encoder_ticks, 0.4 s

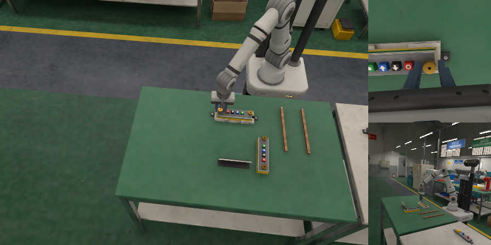R joints 41 19 115 0 46 137, 406 -298 56, 0 0 -100, 4 -100 0, 31. Torso joints 371. Base. Camera 1262 -396 1206, -55 -6 -83, -11 99 0
2512,2259,3359,2048,2574,3604,31,371,0,0,2048

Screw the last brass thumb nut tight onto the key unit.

2511,2259,3358,2048,2575,3012,31,371,0,0,2048
